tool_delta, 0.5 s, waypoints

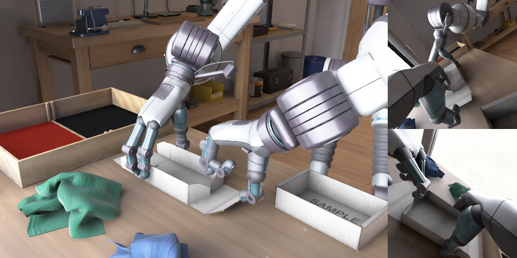R -63 368 730, -1 100 1, -68 0 -73, 98, tips 19 -4 154, 29 115 155, 6 114 155. L 60 357 612, -17 97 17, 69 24 -68, 40, tips 23 -17 141, 22 -101 143, 8 -54 93. Camera 401, 0 38 93, 100 0 0

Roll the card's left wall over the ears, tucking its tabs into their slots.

R501500508499500500486t502516503i500490501m500493500 L500506487533501500493t500494498i500504500m500499501
